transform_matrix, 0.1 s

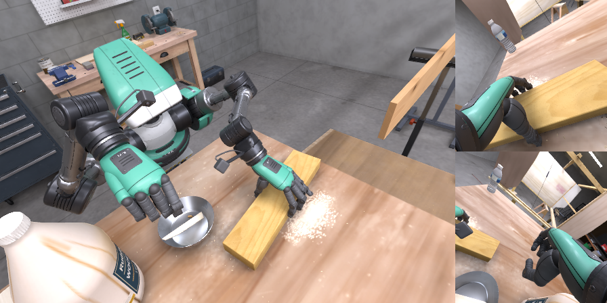R 661 -184 534, 21 1 -98, 97 8 21, 10, tips 18 29 107, 17 65 108, 6 44 74, -10 40 66, -21 39 59. L 709 48 347, 12 -9 -99, -95 -31 -9, 87, tips 3 17 119, 26 -83 125, 4 -86 121, -18 -88 120, -33 -114 95. Camera 943 -227 872, -62 42 -66, 65 74 -15
right matrix: -0.079 0.975 0.208 0.661 0.997 0.078 0.011 -0.184 -0.005 0.209 -0.978 0.534; gripper: 0.010; thumb: 0.018 0.029 0.107; index: 0.017 0.065 0.108; middle: 0.006 0.044 0.074; ring: -0.010 0.040 0.066; little: -0.021 0.039 0.059
left matrix: 0.294 -0.948 0.121 0.709 -0.948 -0.305 -0.093 0.048 0.125 -0.088 -0.988 0.347; gripper: 0.087; thumb: 0.003 0.017 0.119; index: 0.026 -0.083 0.125; middle: 0.004 -0.086 0.121; ring: -0.018 -0.088 0.120; little: -0.033 -0.114 0.095

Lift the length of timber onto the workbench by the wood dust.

right matrix: -0.078 0.975 0.209 0.661 0.997 0.078 0.011 -0.184 -0.005 0.210 -0.978 0.535; gripper: 0.011; index: 0.017 0.064 0.108
left matrix: 0.295 -0.948 0.122 0.708 -0.947 -0.307 -0.092 0.048 0.125 -0.089 -0.988 0.342; gripper: 0.072; thumb: 0.000 -0.001 0.124; index: 0.025 -0.073 0.124; middle: 0.005 -0.075 0.119; ring: -0.016 -0.078 0.119; little: -0.034 -0.116 0.093
